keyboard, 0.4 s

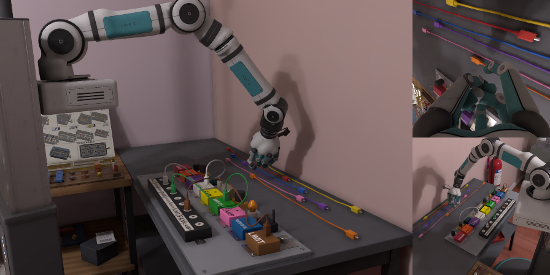R 178 377 1354, -16 85 50, -34 43 -84, 21, tips 0 11 130, 20 -7 147, -13 -19 85, -12 17 147, 14 8 111. Base. Camera 445, -1 19 98, 100 4 0

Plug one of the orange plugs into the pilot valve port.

> a7 f19 w23 i6 j2 z3
